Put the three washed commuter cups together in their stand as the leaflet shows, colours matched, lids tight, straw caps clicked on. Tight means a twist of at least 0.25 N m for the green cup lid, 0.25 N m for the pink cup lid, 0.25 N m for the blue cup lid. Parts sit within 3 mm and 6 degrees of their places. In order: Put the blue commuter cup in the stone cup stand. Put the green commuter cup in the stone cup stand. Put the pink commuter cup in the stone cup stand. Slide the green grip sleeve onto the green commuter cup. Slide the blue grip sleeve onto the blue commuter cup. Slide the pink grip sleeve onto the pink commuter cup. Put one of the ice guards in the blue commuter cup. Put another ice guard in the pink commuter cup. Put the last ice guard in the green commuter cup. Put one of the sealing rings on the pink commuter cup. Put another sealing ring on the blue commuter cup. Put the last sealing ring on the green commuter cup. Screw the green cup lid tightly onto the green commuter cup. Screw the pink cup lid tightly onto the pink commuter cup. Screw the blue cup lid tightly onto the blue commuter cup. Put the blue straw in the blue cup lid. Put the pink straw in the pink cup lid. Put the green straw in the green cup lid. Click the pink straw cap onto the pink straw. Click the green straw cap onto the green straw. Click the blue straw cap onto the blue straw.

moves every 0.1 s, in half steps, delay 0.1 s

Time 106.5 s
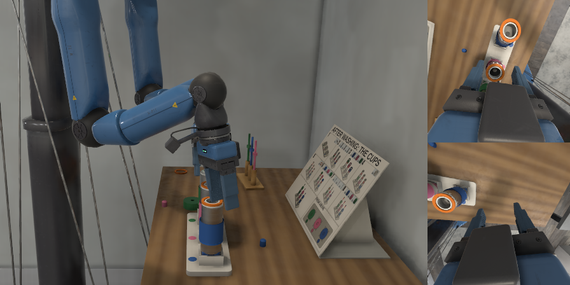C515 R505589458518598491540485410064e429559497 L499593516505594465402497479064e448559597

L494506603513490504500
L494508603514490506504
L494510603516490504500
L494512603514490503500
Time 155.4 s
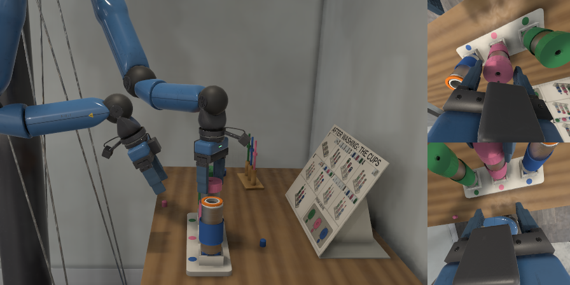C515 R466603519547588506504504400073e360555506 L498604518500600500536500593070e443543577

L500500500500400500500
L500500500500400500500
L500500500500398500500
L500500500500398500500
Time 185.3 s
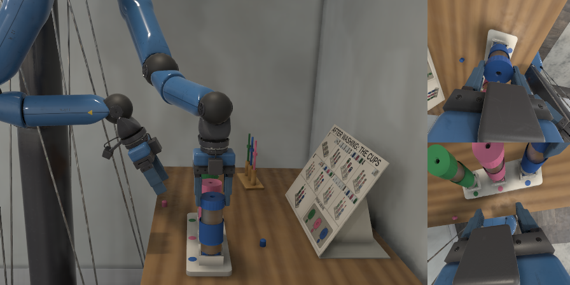C515 R467603517548588506504505400073e360545504 L500603491500600500400500500059e461532559

L500504503501608499500
L500504503501608499500
L500504500501608499500
L500504500501606499500
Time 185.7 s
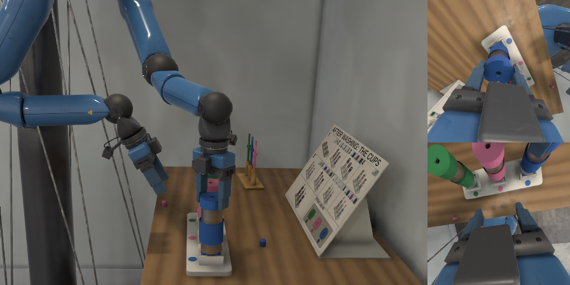C515 R467603517548588506504505400073e360545504 L499603491500600500439500580059e461532559

L500504500501606499500
L501504501501608499500
L501504501501608499500
L500504500500608500500
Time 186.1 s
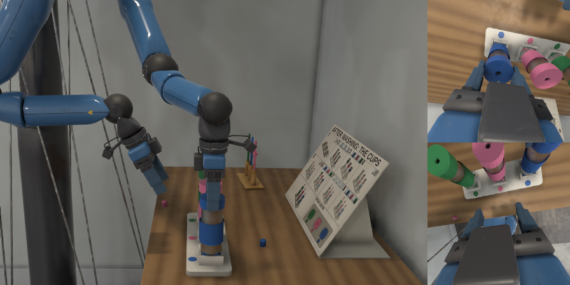C515 R467603517548588506504505400073e360545504 L500604491501600501516499599059e461532559

L500504500501608501500
L499504501501600501500
L499504501500562500500
hold
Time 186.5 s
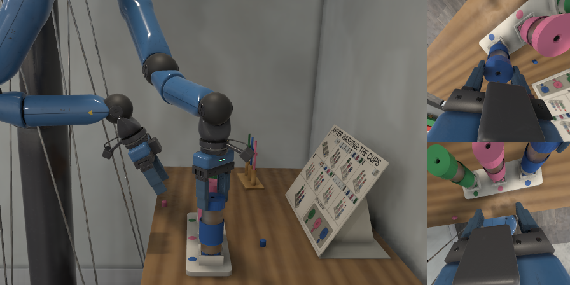C515 R467603517548588506504505400073e360545504 L500604491501600500574499567059e461532559

hold
hold
L499504501500502500515
L499504501500502500511
hold
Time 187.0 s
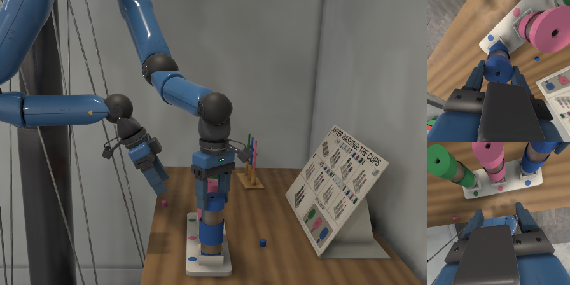C515 R467603517548588506504505400073e360545504 L500604491501600500575499566061e461533560

hold
L500500500500476500500
L500500500500434500500
L500498500500408500500
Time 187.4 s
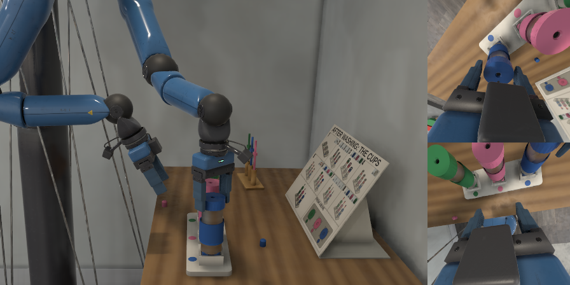C515 R467603517548588506504505400073e360545504 L500604491501600501565499576070e461532559

L500498500500400500500
L500500500499398499500
L500500500500398497500
L500500500500400500500
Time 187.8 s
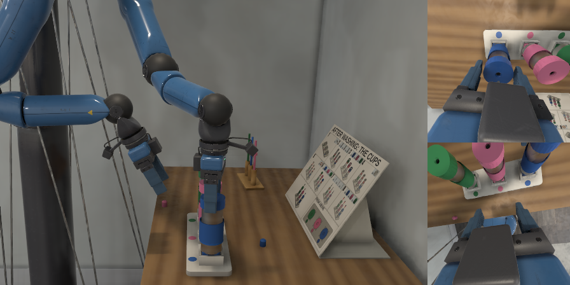C515 R467603517548588506504505400073e360545504 L500604491501600500503500600070e461532559

L500498500500400500500
L500498500499400499500
L500500500499398499500
L499500501500398500500
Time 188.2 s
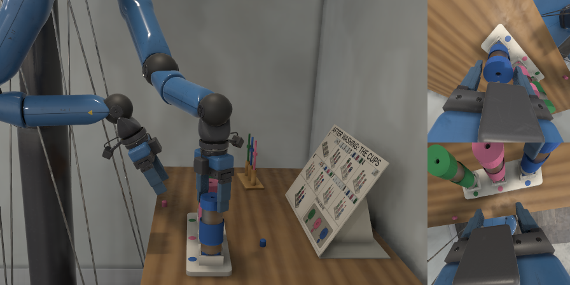C515 R467603517548588506504505400073e360545504 L500604491501600501432500573070e461532559

L500500500500398500500
L500500500499400499500
L500500500499400499500
L499500501500400500500
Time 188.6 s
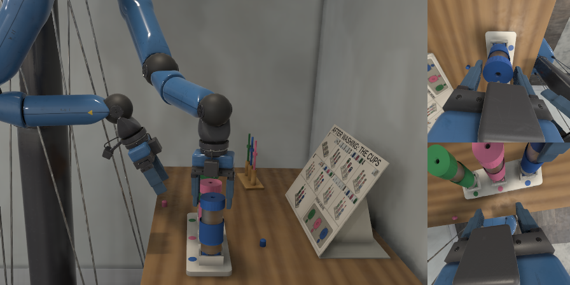C515 R467603517548588506504505400073e360545504 L500604491501600501400501494070e461532559

L500498500500398500500
L500498500499398499500
L500500500499398499500
L500500500499400499500
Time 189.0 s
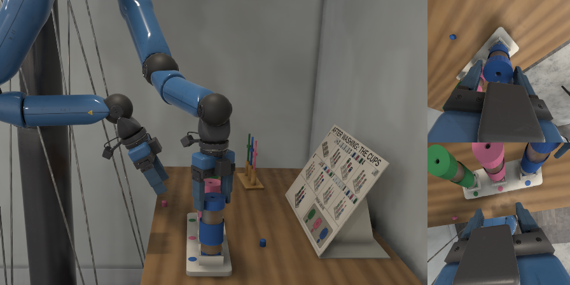C515 R467603517548588506504505400073e360545504 L499604491501600501433501426070e461532559

L500500500499400499500
L499500501499398501500
L500500500499398501500
L500498500499400499500
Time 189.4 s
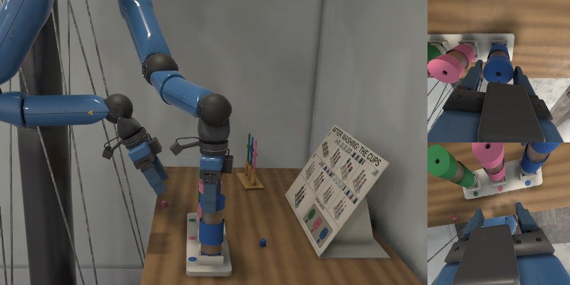C515 R467603517548588506504505400073e360545504 L499604491500600501505501400070e461532559

L500498500499400499500
L500500500500398500500
L500500500500398500500
L500500500499400499500
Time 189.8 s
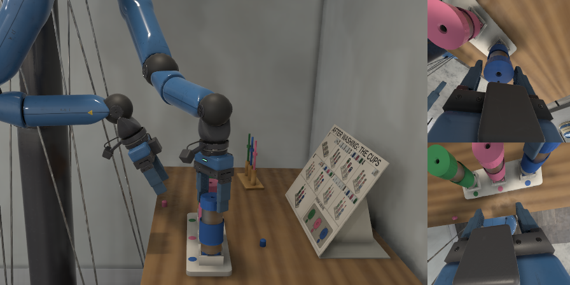C515 R467603517548588506504505400073e360545504 L500604491500600501567500426070e461532559

L500500500499400499500
L500500500499398499500
L500500500500398500500
L499500501500422500500
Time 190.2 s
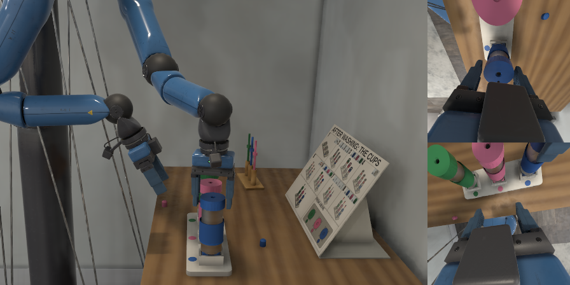C515 R467603517548588506504505400073e360545504 L500604491501600501600499504070e461532559

L500498500500464500500
hold
hold
L500500500500500500478
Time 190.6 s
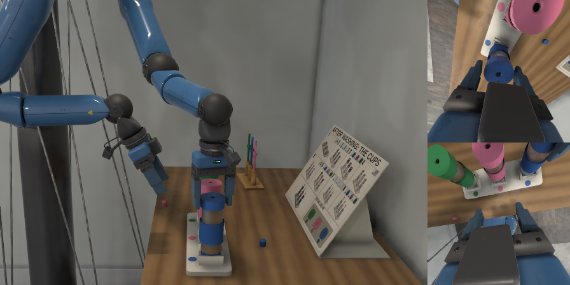C515 R467603517548588506504505400073e360545504 L500604491500600501595499530070e461532559

hold
hold
hold
hold
hold
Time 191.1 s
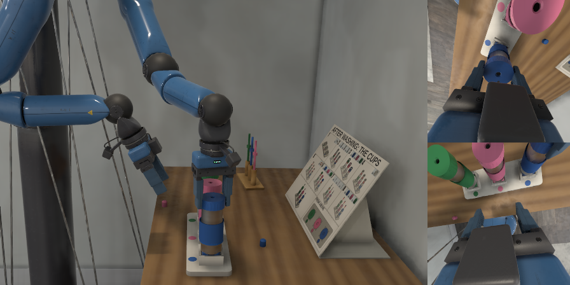C515 R467603517548588506504505400073e360545504 L500604491500600501595499530059e461532559

L499500501500524500500
L499500501500566500500
L500500500500592500500
L500500500500600500500
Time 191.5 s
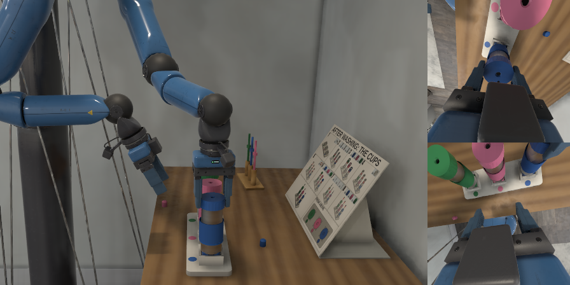C515 R467603517548588506504505400073e360545504 L500604491501600501600499497059e461532559

L500500500501602501500
L500500500501602501500
L500500500500600500500
L499500501500600500500
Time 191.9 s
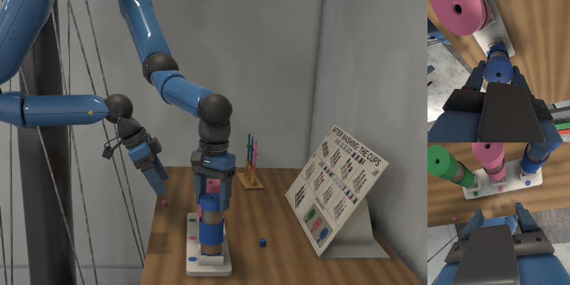C515 R467603517548588506504505400073e360545504 L500605491501600501569500428059e461532559

L499500501501602501500
L500500500501602501500
L500500500501602501500
L499500501503600500500
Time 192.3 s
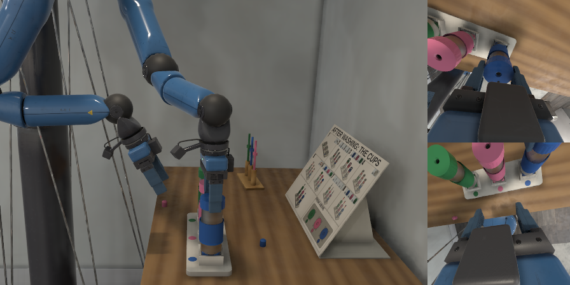C515 R467603517548588506504505400073e360545504 L500605491501600500498500400059e461532559

L499500501503600500500
L499500501501602501500
L501500501501602501500
L501500501503602500500
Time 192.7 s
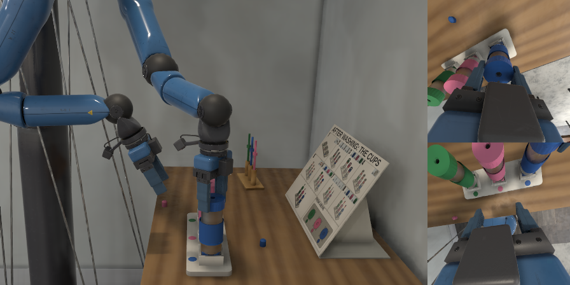C515 R467603517548588506504505400073e360545504 L499605491501600500428501430059e461532559

L499500501503600500500
L499500501501600499500
L500500500501602499500
L501500501503602500500
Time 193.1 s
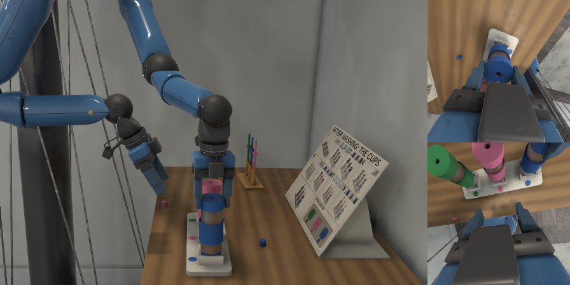C515 R467603517548588506504505400073e360545504 L499605491501600500400501501059e461532559

L501500501503602500500
L500498500500602500500
L500498500500602500500
L500498500500600500500
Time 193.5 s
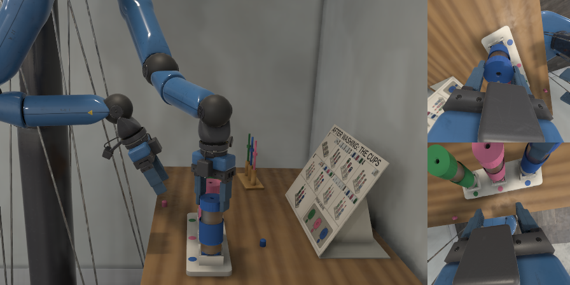C515 R467603517548588506504505400073e360545504 L500605491501600501430500571059e461532559

L500498500501600501500
L500498500501602501500
L499498501500602500500
L499498501500602500500
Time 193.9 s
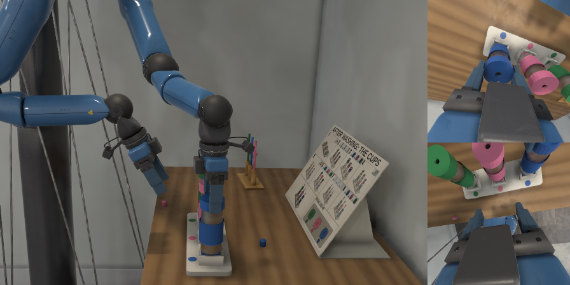C515 R467603517548588506504505400073e360545504 L500605491501600501500499600059e461532559

L500498500501600501500
L500498500503600500500
L499498501503578500500
L499498501500538500500
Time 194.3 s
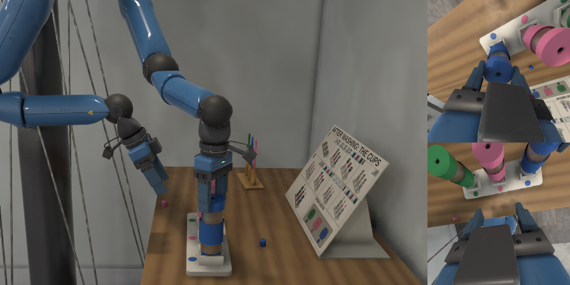C515 R467603517548588506504505400073e360545504 L500605491501600500569499573059e461532559

hold
hold
hold
hold
